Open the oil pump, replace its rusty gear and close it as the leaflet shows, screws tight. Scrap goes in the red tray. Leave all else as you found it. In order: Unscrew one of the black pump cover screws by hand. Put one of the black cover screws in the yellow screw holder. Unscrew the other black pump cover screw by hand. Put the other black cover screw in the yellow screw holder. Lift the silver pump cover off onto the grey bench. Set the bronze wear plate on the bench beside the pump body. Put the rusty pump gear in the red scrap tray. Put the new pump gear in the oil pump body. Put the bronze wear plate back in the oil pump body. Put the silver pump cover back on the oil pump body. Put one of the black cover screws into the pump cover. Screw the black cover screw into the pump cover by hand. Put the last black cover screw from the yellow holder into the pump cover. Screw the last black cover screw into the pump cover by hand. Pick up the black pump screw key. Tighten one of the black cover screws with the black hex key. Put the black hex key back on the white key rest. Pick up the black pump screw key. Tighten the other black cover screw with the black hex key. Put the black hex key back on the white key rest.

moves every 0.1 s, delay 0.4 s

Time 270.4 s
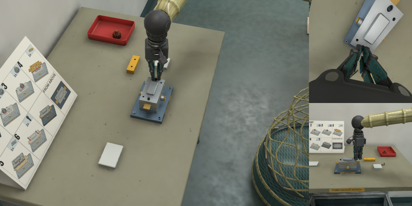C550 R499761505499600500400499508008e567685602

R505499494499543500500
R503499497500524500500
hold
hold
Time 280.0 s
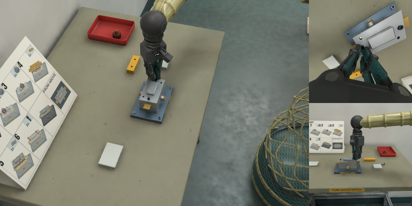C550 R496762505500600500412500453009e564692602

R509499496500551500500e508479491
R508499495500551499500e507481490
R507499493500551499500
R505499495500538500513
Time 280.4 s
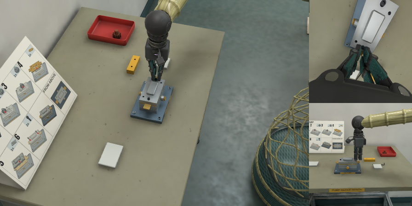C550 R500762505499600500403499526009e567685603

R501499500500500500500
R497499505500465500505
R493501506500450500500
R492500505500448499500
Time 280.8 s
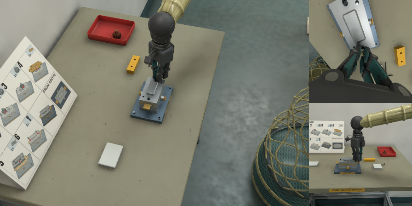C550 R503762503500600501447500585009e570677598

R492500503500449499500
R491500502500449500500
R491500500500449500500
R491500498500448500500
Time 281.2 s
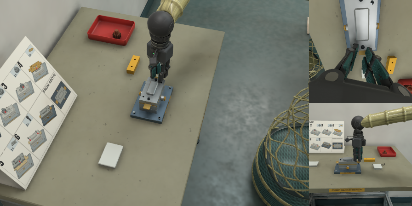C550 R501762505500600501413499550022e569680600

R492500497500456500486
R499501499500492500500
R505500502500530500500
R509500502500548501500
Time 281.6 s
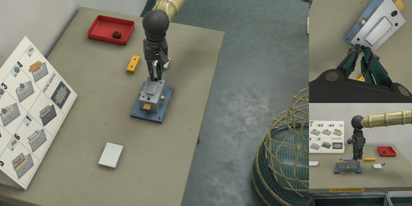C550 R497761505500600500403500475014e565688603

R510500500500552501500
R510500499500552500500
R509500497500551499500e507481492
R508500495500551499500e507481490
